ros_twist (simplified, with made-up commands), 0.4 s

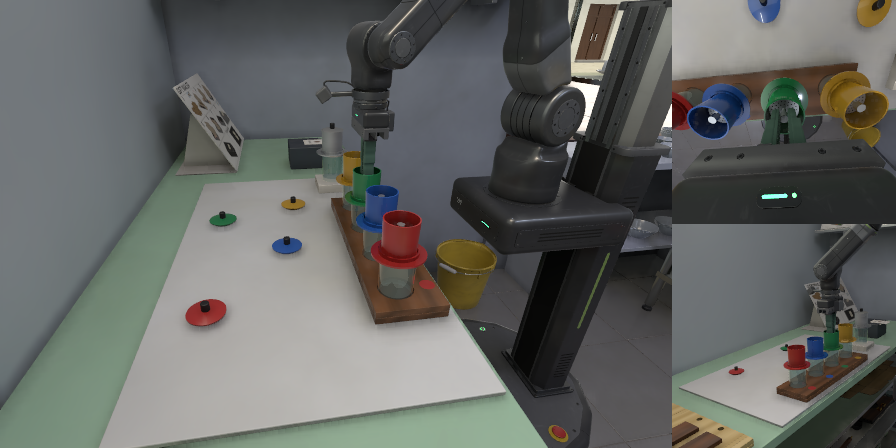R 439 26 165, 0 0 -100, 0 -100 0, 10. Base. Camera 620 716 409, -15 -87 -46, -99 16 1

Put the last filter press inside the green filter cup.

twist: {linear: {x: -0.001, y: 0.000, z: -0.030}, angular: {x: 0.00, y: 0.01, z: 0.00}}
gripper: {position: 0.020}
cmd_vel: {linear: {x: 0.000, y: 0.000}, angular: {z: 0.000}}
